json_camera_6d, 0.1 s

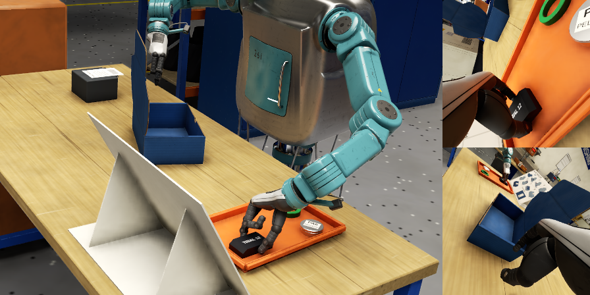R -190 -205 2022, -9 96 28, -1 28 -96, 24, tips 15 19 124, 15 74 125, 6 44 74. L 68 199 1429, -39 91 11, 66 36 -66, 25, tips 15 -19 124, 15 -74 125, 6 -44 64. Base. Camera 765, 9 -91 -40
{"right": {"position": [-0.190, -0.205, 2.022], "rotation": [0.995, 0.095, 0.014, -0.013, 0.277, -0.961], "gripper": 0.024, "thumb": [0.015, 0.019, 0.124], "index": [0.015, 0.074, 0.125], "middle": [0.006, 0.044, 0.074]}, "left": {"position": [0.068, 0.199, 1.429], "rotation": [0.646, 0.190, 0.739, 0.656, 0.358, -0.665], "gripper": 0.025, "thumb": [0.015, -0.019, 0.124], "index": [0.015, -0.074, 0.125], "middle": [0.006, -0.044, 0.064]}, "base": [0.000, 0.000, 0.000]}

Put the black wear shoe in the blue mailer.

{"right": {"position": [-0.190, -0.205, 2.022], "rotation": [0.995, 0.095, 0.014, -0.013, 0.277, -0.961], "gripper": 0.024, "thumb": [0.015, 0.019, 0.124], "index": [0.015, 0.074, 0.125], "middle": [0.006, 0.044, 0.074]}, "left": {"position": [0.068, 0.194, 1.427], "rotation": [0.646, 0.190, 0.739, 0.656, 0.358, -0.665], "gripper": 0.010, "thumb": [0.016, -0.033, 0.121], "index": [0.017, -0.061, 0.123], "middle": [0.006, -0.044, 0.063]}, "base": [0.000, 0.000, 0.000]}
